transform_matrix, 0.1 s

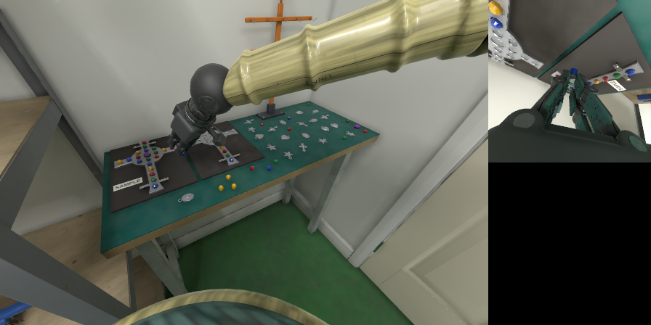R 396 416 78, 3 65 -76, -100 5 0, 11. Camera 123 44 368, 66 39 -64, 51 -86 0
matrix: -0.038 -0.999 0.028 0.396 -0.757 0.047 0.651 0.416 -0.652 0.004 -0.758 0.078; gripper: 0.011

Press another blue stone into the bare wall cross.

matrix: -0.126 -0.986 0.113 0.448 -0.744 0.170 0.646 0.421 -0.656 -0.003 -0.755 0.075; gripper: 0.000
